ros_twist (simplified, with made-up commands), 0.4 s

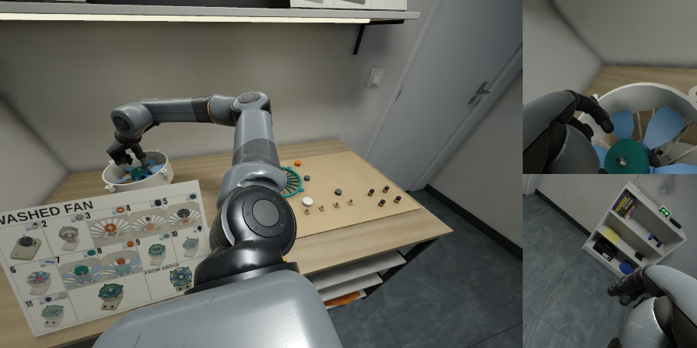R 435 -267 267, 0 0 -100, 100 1 0, 96, tips 17 -13 122, 29 106 123, 6 107 125, -18 107 121. L -252 689 170, -2 -1 -100, 88 -48 -1, 39, tips 17 -8 117, 27 -84 118, 6 -44 69, -13 -41 61. Base. Head 76 40. Camera 71 83 552, 19 75 -64, 97 -24 0

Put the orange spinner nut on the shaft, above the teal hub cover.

right_twist: {linear: {x: 0.000, y: 0.000, z: 0.000}, angular: {x: 0.00, y: 0.00, z: 0.00}}
right_gripper: {position: 0.096}
right_thumb: {thumb_x: 0.000, thumb_y: 0.000, thumb_z: 0.000}
right_index: {index_x: 0.000, index_y: 0.000, index_z: 0.000}
right_middle: {middle_x: 0.000, middle_y: 0.000, middle_z: 0.000}
right_ring: {ring_x: 0.000, ring_y: 0.000, ring_z: 0.000}
left_twist: {linear: {x: -0.002, y: 0.000, z: 0.029}, angular: {x: 0.00, y: 0.00, z: 0.00}}
left_gripper: {position: 0.039}
left_thumb: {thumb_x: 0.000, thumb_y: 0.000, thumb_z: 0.000}
left_index: {index_x: 0.000, index_y: -0.004, index_z: 0.002}
left_middle: {middle_x: 0.000, middle_y: 0.000, middle_z: 0.007}
left_ring: {ring_x: 0.000, ring_y: 0.001, ring_z: 0.007}
cmd_vel: {linear: {x: 0.000, y: 0.000}, angular: {z: 0.000}}
head: {pan: 0.00, tilt: 0.00}
